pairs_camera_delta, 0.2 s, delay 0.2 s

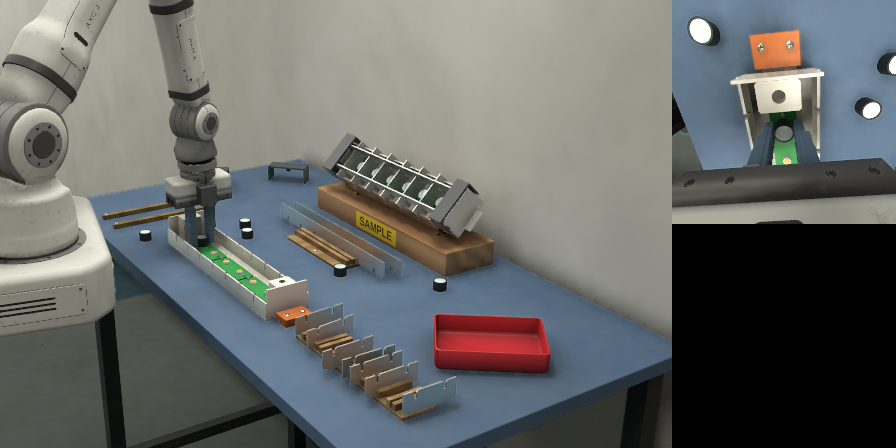R -249 25 1729, 0 93 36, 84 -20 50, 22. Base. Camera 670, 0 -93 -36

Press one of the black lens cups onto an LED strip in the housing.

position x=+0 y=+9 z=+4 rotation rx=-0.1 ry=-0.1 rz=+0.1 grip=-21 | base forward=+0 left=+0 turn_left=+0.0
